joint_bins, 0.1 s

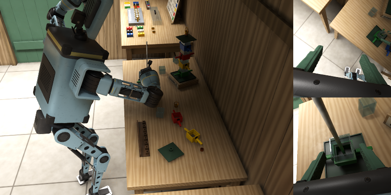R joints 87 25 -86 95 -130 36 20, 546 53 853, 39 66 -64, 86 -52 -1, 72. L joints 151 83 -78 125 105 -108 -136, 357 396 1223, 44 -1 -90, -1 -100 1, 80. Torso joints 434. Base. Camera -293 -1408 1968, 39 69 -61, 86 -50 -1

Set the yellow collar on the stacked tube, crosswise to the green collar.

131 137 131 139 131 137 133 186 128 128 128 128 128 128 128 186 128 128 128 128
